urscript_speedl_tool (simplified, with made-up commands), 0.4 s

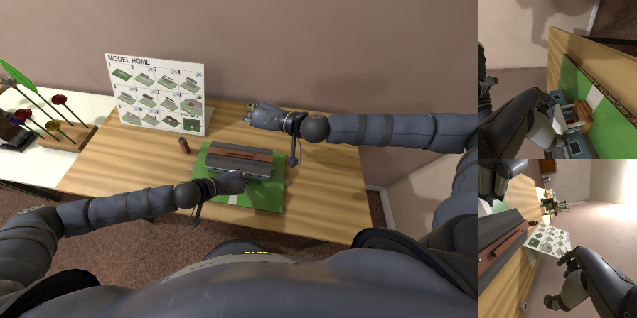R 59 466 432, -15 68 72, -97 -26 5, 43, tips 14 7 124, 15 86 125, 6 43 74, -10 40 66, -21 39 60. L -9 598 275, 14 67 73, -98 1 17, 34, tips 14 -11 124, 15 -77 125, 6 -44 63, -10 -42 56, -22 -42 51. Base. Camera 1478, 0 86 51, 100 0 0

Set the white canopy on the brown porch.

right: speedl(in_tool([0.000, 0.000, 0.000, 0.00, 0.00, 0.00]), a=5)
right: rq_move(141)
right: set_thumb([0.000, 0.000, 0.000])
right: set_index([0.000, 0.000, 0.000])
right: set_middle([0.000, 0.000, 0.000])
right: set_ring([0.000, 0.000, 0.000])
right: set_little([0.000, 0.000, 0.000])
left: speedl(in_tool([0.002, 0.000, 0.002, 0.00, 0.00, 0.00]), a=5)
left: rq_move(157)
left: set_thumb([-0.003, 0.046, 0.005])
left: set_index([-0.004, -0.045, 0.007])
left: set_middle([0.000, 0.000, 0.000])
left: set_ring([0.000, 0.000, 0.000])
left: set_little([0.000, 0.000, 0.000])
set_base([0.000, 0.000, 0.000])
